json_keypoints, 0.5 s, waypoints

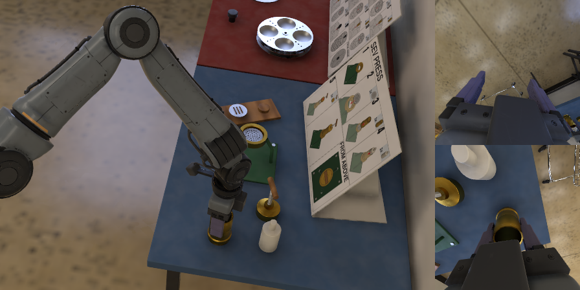R -105 -677 62, 0 0 -100, -58 82 0, 53. L 392 -7 325, 0 0 -100, 0 -100 0, 94. Base. Camera -777 -73 1277, 53 -44 -73, -57 -82 9
{"right": {"points": [-104.9, -677.4, 181.7, -83.9, -706.7, 61.6, -126.0, -647.3, 61.8]}, "left": {"points": [392.2, -7.5, 444.5, 392.2, -64.4, 324.5, 392.2, 49.6, 324.5]}, "base": [0.0, 0.0, 0.000]}

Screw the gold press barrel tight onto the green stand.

{"right": {"points": [-73.8, -718.1, 240.4, -50.5, -738.2, 120.3, -97.6, -696.8, 120.6]}, "left": {"points": [392.1, -7.5, 444.5, 392.2, -64.4, 324.5, 392.1, 49.6, 324.5]}, "base": [-0.1, -0.1, 0.000]}
